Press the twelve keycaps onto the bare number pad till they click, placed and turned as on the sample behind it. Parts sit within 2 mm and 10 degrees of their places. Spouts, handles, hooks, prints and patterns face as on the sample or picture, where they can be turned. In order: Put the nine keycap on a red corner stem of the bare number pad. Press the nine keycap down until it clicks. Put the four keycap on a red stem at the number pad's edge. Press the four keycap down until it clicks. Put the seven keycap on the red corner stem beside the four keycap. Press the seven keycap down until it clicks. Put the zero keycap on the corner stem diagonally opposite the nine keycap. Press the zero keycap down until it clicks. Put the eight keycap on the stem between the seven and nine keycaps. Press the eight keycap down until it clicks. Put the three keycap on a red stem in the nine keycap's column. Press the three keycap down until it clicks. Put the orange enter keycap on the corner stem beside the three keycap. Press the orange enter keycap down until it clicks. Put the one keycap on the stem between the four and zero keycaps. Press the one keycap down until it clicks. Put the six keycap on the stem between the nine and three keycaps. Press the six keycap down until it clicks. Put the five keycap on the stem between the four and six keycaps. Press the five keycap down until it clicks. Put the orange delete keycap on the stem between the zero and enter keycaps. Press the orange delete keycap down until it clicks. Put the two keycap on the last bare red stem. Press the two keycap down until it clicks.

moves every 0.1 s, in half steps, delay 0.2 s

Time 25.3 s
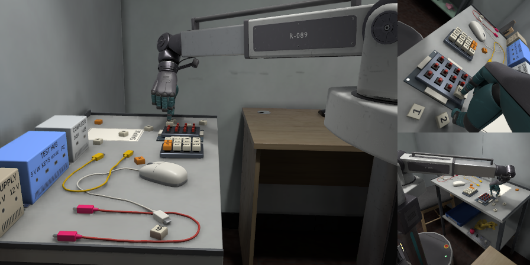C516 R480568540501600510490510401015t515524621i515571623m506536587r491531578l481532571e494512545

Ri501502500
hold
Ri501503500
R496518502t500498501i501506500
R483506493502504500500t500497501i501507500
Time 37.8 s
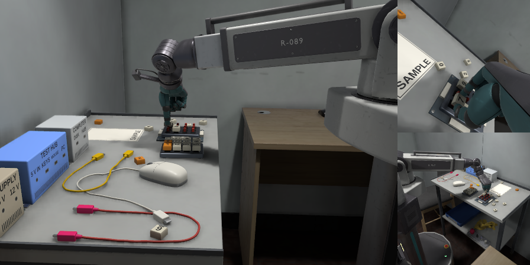C516 R479567522500600500505500600001t515533621i515565623m507533570r492529564l483531556e503513481

R498510498t500499500i500501500
hold
R498500500t500497500i500503500
R498494500
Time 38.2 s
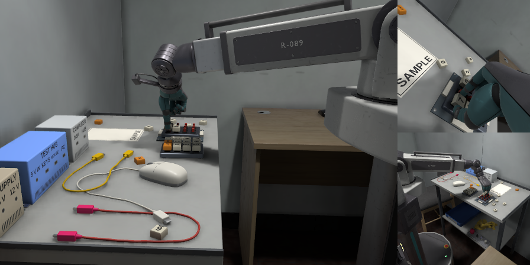C516 R479570522501600500505500600004t515530622i515566622m507533570r492529564l483531556e503515481

R498492500i500504500
hold
Rt501498500m500500503r500500503l500500502
Rt500496500i499502500m500501510r499501507l500499506
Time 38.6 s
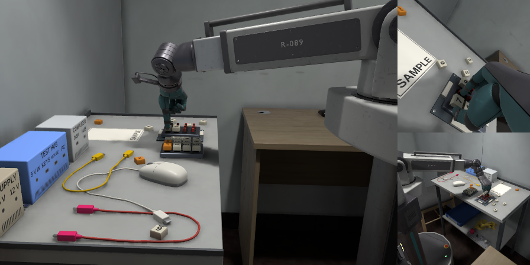C516 R479569522501600500505500600008t515528622i516569622m507533570r492529564l483531556e503514482

Rm500501507r499501505l499500506
R500494494498500500500m499502510r499500503l499501509
R499484488494500500500m499502507r500501503l499501506
R499482480490500501500m499502507r500501503
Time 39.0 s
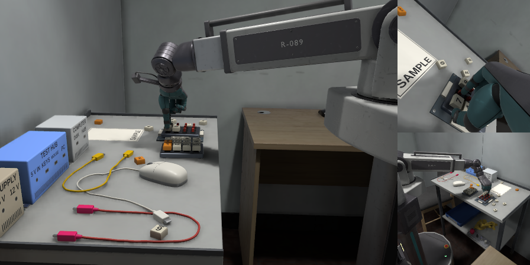C516 R479569522501600500505500600013t515524622i515571622m507534579r492530571l482531563e503514481

R498490472486500499500m500501503r500501503l500501502
R498498474488500499500m500501502r500501503l500501502
R497506484492500501500r500501503l500501502
R497512492m500501501
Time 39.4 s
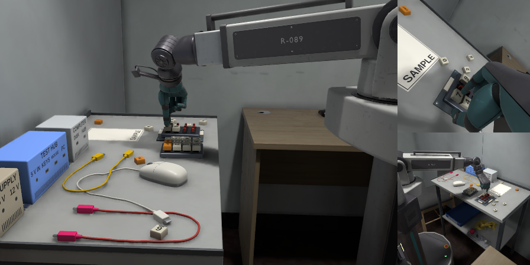C516 R479566517500600492505508600014t515524622i515571622m506535585r492531575l481532567e503510481

R498516496r500500502l501500503
R498516498
R498522498l500500501
R498524498i500501501l500500501
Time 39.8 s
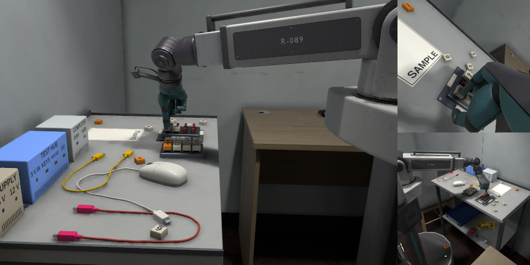C516 R479568516500600491505509600015t515524622i515571622m506536586r492531578l482532570e503511480

R498524498496500498500
hold
Ri501503500
hold
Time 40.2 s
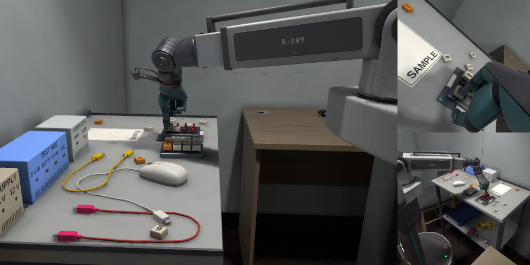C516 R479568516500600492505508600014t515524622i515569623m506536586r492531579l482532571e503512480

R492514507496504500500t500498500i501505500
R484500521500514506500t500497500i501507500
R464492549505528512500i501509500
R444490578511546519500
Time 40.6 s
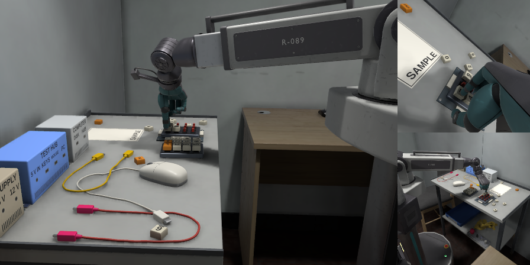C516 R479568517499600493507507600015t515523622i515569623m506536586r492531579l482532571e503512480

R433498591514556521500i499500500
R434514589516556521500i499497500
R447526570515544517500
R465532543511528509500
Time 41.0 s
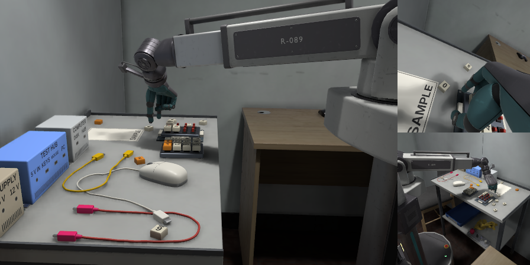C516 R467567533485599503538502592020t515521622i515577623m506536587r492531579l482532571e491513490

R483526519506514504500
R494512504
hold
R500500498
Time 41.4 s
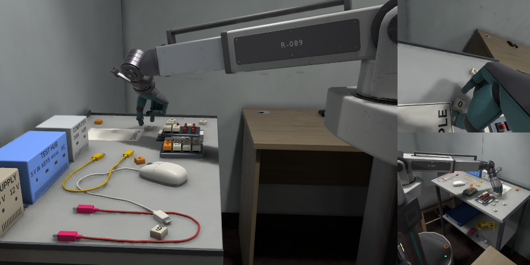C516 R461573542481597513555499584019t515521622i515574623m506536587r492531579l482532571e479520497

hold
R500508498t500503501i500494500
R500522498500498500500t500506500i500491499
R498526498t500509500
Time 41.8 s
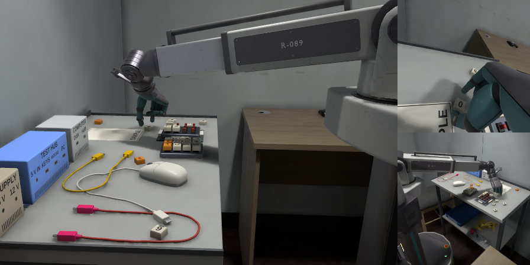C516 R461574542481597513554499584018t515522622i515573623m506536587r492531579l482532571e480521497

R498518498t500510500i500495500
R498508498t500504500i500499500
Rt500504500
Rt500503499i500499500r500500499
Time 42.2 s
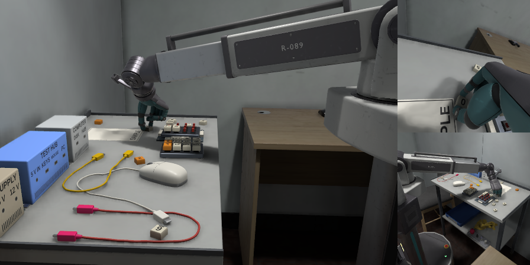C516 R461577542480597513554499584005t515531622i515565623m506536587r492531579l482532571e480524497

Rt501509497i501493499m500499497r500499497l501500497
Rt502514495i502486497m500498496r500499496l502499496
Rt502514494i503485496m500498496r500499496
Rt502517494i503483495m500498496r500499496l502499496
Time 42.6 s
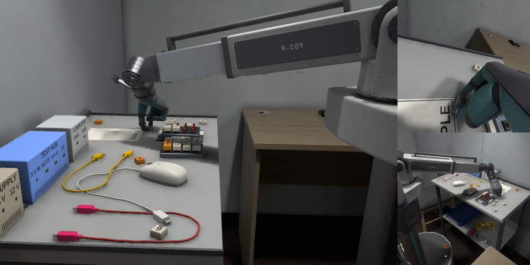C516 R461577542480597513554499584003t515532622i515565623m506536585r492531577l482532569e480524497

Ri502484496m500498496r500499496l501499496
Rm500499496r500499496l501499496
R508488493500506500500m500499496r500499496l501499496
R523462486500520500500i503483496m500499496r500499496l501500497
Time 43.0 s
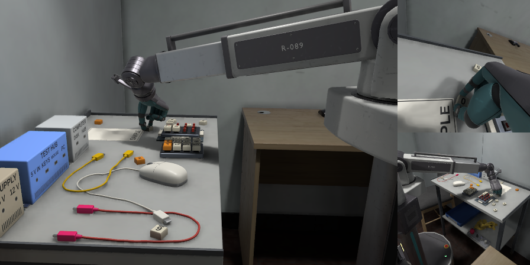C516 R461577542480597513554499584000t515533621i515564622m506533579r492529572l483530563e480524497

R546446473500540500500t501515495m501499496r500499496l500500497
R573446458500564500500i502484496m501499496r500499496
R594458447500580498500t501514495i501488497m500500496r500499496l500501498
R602478442500588498500t502512496i501491498m500500497
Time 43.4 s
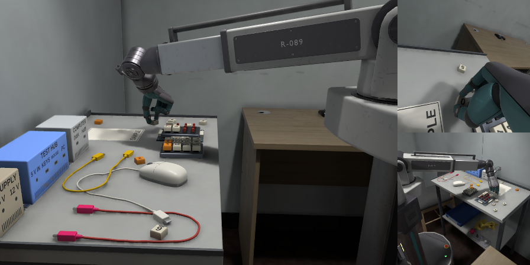C516 R468569538483597517570500572000t515532622i516563622m507532575r492528568l484530559e481518495

R600494444500588498500t501510497i501492499m500500497r500500497l500501499
R593502451500582496500m500500498
R573506460498566496500t501511497i501490498
R544508475498542496500r499501498
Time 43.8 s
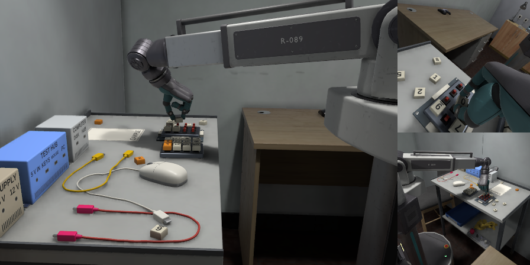C516 R489565527495597524598500519000t515533622i516564622m507532571r492528565l483531557e486513493

R521508486498520498500t501511496i501492498
R506504496500508498500t501510497i501493499
Rt501509497l501500501
Rt502512496i502487497m500500501r500501499
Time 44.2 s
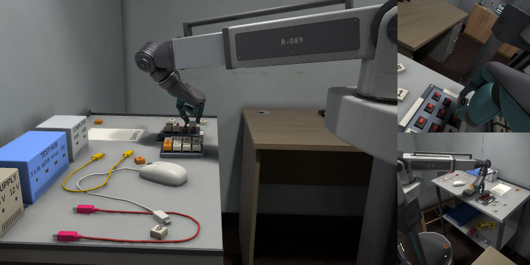C516 R498567522502597524600499493000t515533622i515564622m507532570r492528564l483531557e490515495

Rt502515494i502484496
R500504498498500502500t501507498i501492499r500500499
R500508498t499500500i500501500m500500499r500499500l499500500
R498512500498502502500t500499500i500501500m500500499l499500500
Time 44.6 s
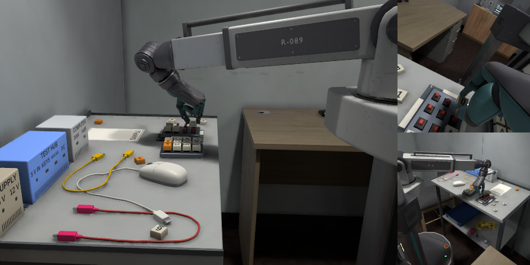C516 R498567522503597524600499492000t515533622i515564622m507532571r492529564l483531557e490515496

R498516500i500501500
R498514498t500499500i500501500l501500500
Ri500502500l501500500
R498498498t500495499i499505500m500500501l501500501
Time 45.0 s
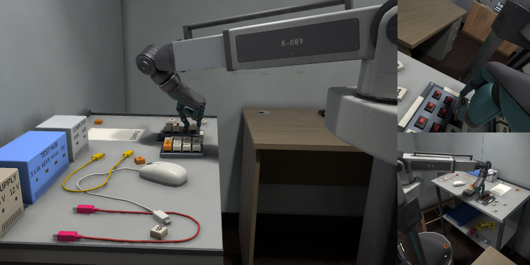C516 R498570522502597523600500491003t515531622i515566623m507532570r492528565l482531557e490517496

R498494500t500491499i499506500m500502505r500500503l500500506
R498492500t500493500i500504500m500501507r499502507l500500508
Rt500494500m499502511r499502507l500501510
Rt500499500m499502507r500501504l500501505
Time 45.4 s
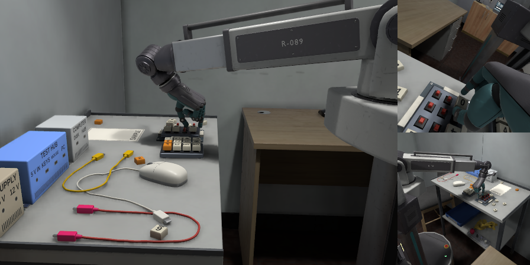C516 R498569522502597523600500491013t515524621i515572623m507533575r492528569l482531561e490516496

Rm499503505r500501503l500501504
Rm500501503r500501503
R496494498496500502500m500501503r500501503
R488486497488500507500r500501503l500501502
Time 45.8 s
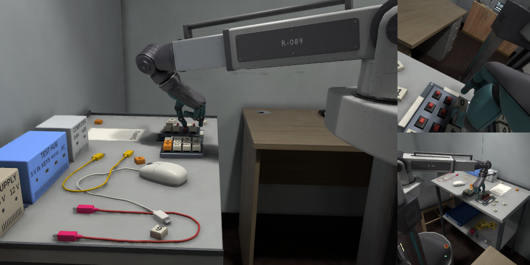C516 R498569522502597523600500491016t515523621i515572623m506536583r492530575l482532567e490516496

R480484497479498510500m500501502l500500503
R474488498471498514500m500500502l500500503
R474496498473498514500
R484504497483498509500m500500501
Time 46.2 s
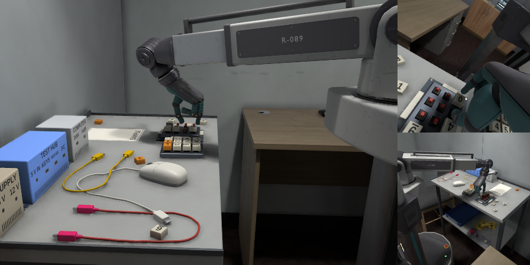C516 R494566522495599509599506491016t515523621i515572623m506536586r492531578l482532570e490511501

R492510499490500505500
R496516498
R498518498
R498522498
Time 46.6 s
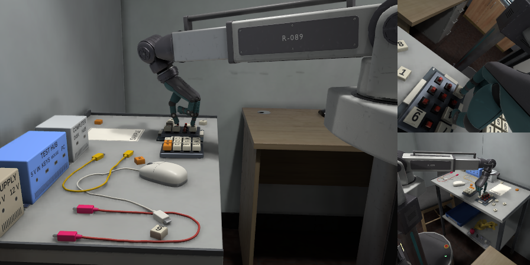C516 R492568521490600501599510491016t515523621i515572623m506536586r492531579l482532571e489511505

R496524500
hold
hold
R501506512500488502500t500498501i499505501
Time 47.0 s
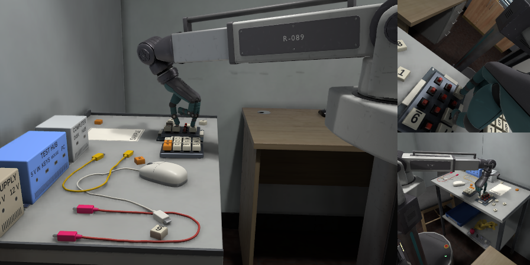C516 R493568521492600501599508491015t515523621i515570623m506536586r492531579l482532571e489512505

R508494529500474500500i499506501
R518490557500454498500i500506500
R526490576500438496500i501502500
R528494586502428496500i501499500
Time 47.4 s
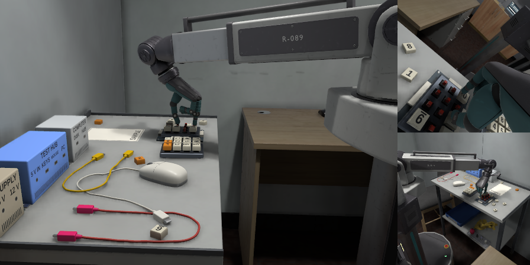C516 R494567527493600499599507509020t515521622i514576623m506536586r492531579l482532571e491512507

R529498590504424496500
R527500588506424496500i500499500
R529500588508424497500
R526508584508426497500
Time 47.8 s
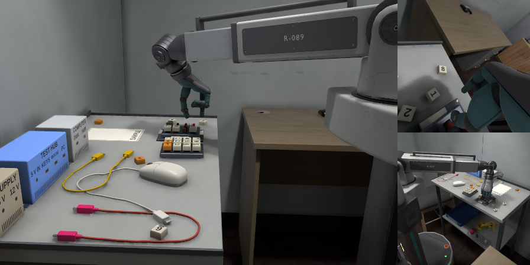C516 R500567543497600496585504552019t515521622i515575623m506536587r492531579l482532571e497511511

R524518574506436498500
R514528551506456498500
R508530525504476500500
R503520508504490500500
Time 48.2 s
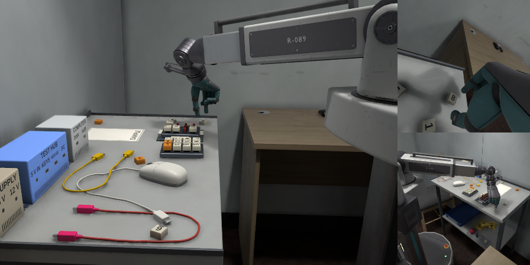C516 R506570561501600498549501587019t515521622i515574623m506536587r492531579l482532571e513515517

hold
hold
R498514500t501503500i500494500
R496528500500500502500t500506500i500491500
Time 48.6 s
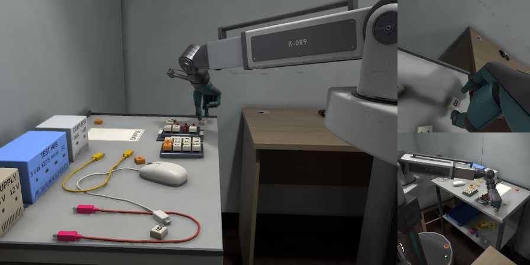C516 R507573562501600500545500589019t515521622i515574623m506536587r492531579l482532571e514518517

R496526500t500509499i500492499
R498514498t500505499i500493499
Rt500505500i500496500
Ri500499500
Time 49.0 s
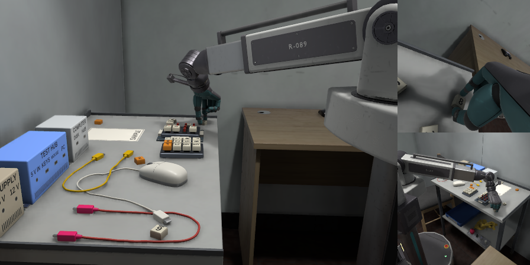C516 R506577563500600500545500589008t515528622i515565623m506536587r492531579l482532571e514521518

Rt500501499i500502500r500500499
Rt501507497i501495499m500499498r500499497l501500498
Rt501513495i502487497m500498496r500499496l501499496
Rt501513495i502485496m500498496r500499496l502499496
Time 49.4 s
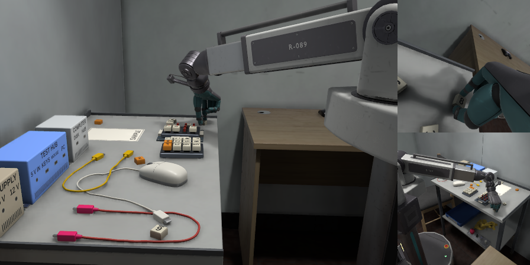C516 R506578562500600500545500589005t515531621i516565623m506536586r492531578l482532570e514521518

Rt501513496m500498496r500499496l502499496
Rm500498496r500499496l502500496
R498496496502498500500m500499496r500499496l501499496
R493474490500488500500m500499496r500499496l501499496
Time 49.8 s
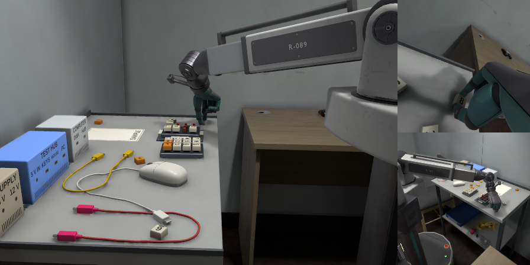C516 R506578563500600500545500589002t515531621i516563622m506534581r492530573l484531564e514521518

R485450483500472500500t502514495m500499496r500499496l500499497
R476444470500450500500m500499496r500499496l500500498
R467450456500430500500m500499496r500499496l500501498
R462470449500420500500m500499496r500499496
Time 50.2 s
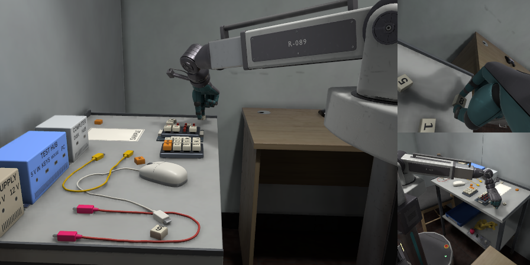C516 R504570559500600500526500597001t515531621i516563622m507532576r492529569l484530560e517515513

R458486447500414500500
R458496447500412502500m500500497r500500497l500501499
R458500447500412502500
R460500447500414502500
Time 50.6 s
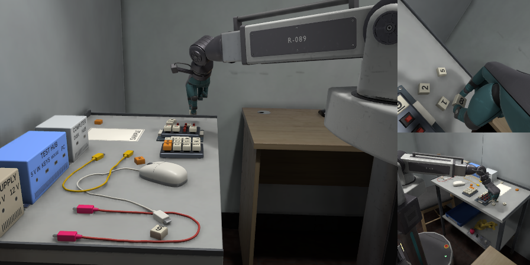C516 R495565549501600500466500594001t515531621i516563622m507532572r492528566l483531558e525511505

R458500447500414502500
R458500447498414502500m500500499r500501498
R458502449498414500500
R460502453498418502500
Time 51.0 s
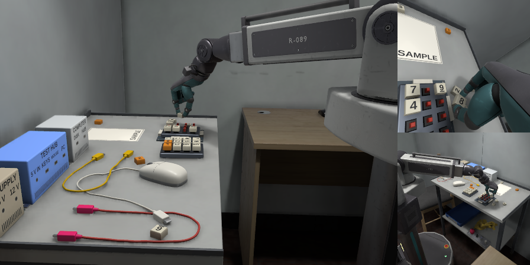C516 R487565538501600501418500557001t515531621i516563622m507532571r492528565l483531557e528511506

R465504456498428502500
R476506470498450502500
R487508483498472500500
R493506492498488500500
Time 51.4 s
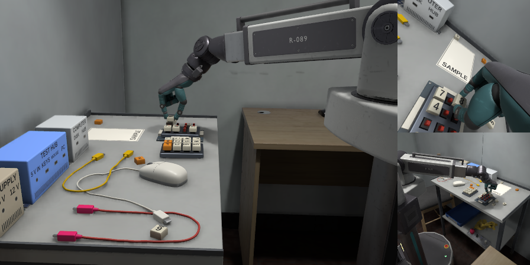C516 R480566529500600502401500511001t515531621i516563622m507532570r492529564l483531557e524512510

hold
hold
hold
R500508498t501507498i501493499
R498514498t499500500i500501500r500500501
